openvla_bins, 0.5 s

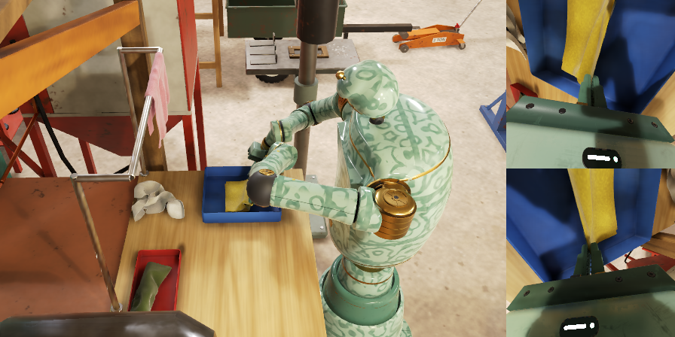R -1 20 1748, -44 67 60, -90 -32 -30, 4. L 0 102 1658, -43 67 60, 90 32 29, 2. Base. Camera 1235, 0 -75 -66

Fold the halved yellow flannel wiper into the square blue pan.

139 138 138 128 135 120 0 139 139 138 128 135 121 0 128 128 128
